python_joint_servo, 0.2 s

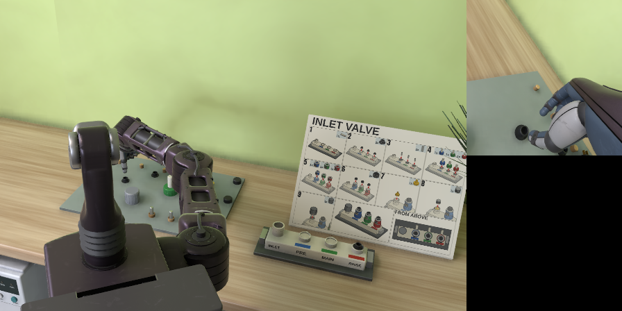R joints 86 20 -86 48 57 -58 47, 725 -149 65, 7 0 -100, 98 -18 7, 14, tips 12 21 104, 13 58 105, 6 37 62, -8 34 55, -17 33 50. Torso joints 659. Base. Camera -581 62 877, 79 -33 -51, -36 -93 5
arm.servo_j([1.496, 0.344, -1.494, 0.830, 0.996, -1.012, 0.813])
arm.gripper.move(0.014)
arm.move_thumb(0.012, 0.021, 0.104)
arm.move_index(0.013, 0.058, 0.105)
arm.move_middle(0.006, 0.037, 0.062)
arm.move_ring(-0.008, 0.034, 0.055)
arm.move_little(-0.017, 0.033, 0.050)
torso.move(0.659)
base.move(0.000, 0.000, 0.000)

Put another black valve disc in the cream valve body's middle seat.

arm.servo_j([1.481, 0.342, -1.495, 0.828, 0.986, -0.998, 0.822])
arm.move_thumb(0.013, 0.021, 0.104)
arm.move_index(0.012, 0.057, 0.105)
base.move(0.000, 0.000, 0.001)
